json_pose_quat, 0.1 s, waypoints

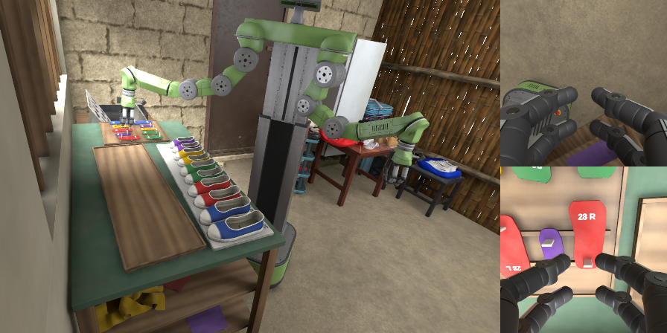R 270 -771 884, 11 -9 -99, 62 78 0, 23, tips 19 -20 146, 18 19 146, -18 19 146, -18 -19 147. L 199 562 931, 0 1 -100, 96 27 0, 12, tips 18 15 147, 18 -14 147, -18 -14 147, -18 14 147. Base. Camera 1379 305 1420, -85 -27 -44, -36 92 13
{"right": {"position": [0.270, -0.771, 0.884], "rotation": [0.067, 0.329, 0.942, -0.023], "gripper": 0.023, "thumb": [0.019, -0.020, 0.146], "index": [0.018, 0.019, 0.146], "middle": [-0.018, 0.019, 0.146], "ring": [-0.018, -0.019, 0.147]}, "left": {"position": [0.199, 0.562, 0.931], "rotation": [0.002, -0.605, -0.796, -0.003], "gripper": 0.012, "thumb": [0.018, 0.015, 0.147], "index": [0.018, -0.014, 0.147], "middle": [-0.018, -0.014, 0.147], "ring": [-0.018, 0.014, 0.147]}, "base": [0.000, 0.000, 0.000]}

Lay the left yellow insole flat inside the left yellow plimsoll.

{"right": {"position": [0.271, -0.770, 0.884], "rotation": [0.066, 0.329, 0.942, -0.023], "ring": [-0.018, -0.019, 0.146]}, "left": {"rotation": [0.002, -0.605, -0.796, -0.001], "gripper": 0.013, "middle": [-0.018, -0.015, 0.147], "ring": [-0.018, 0.015, 0.147]}, "base": [-0.053, -0.065, 0.000]}
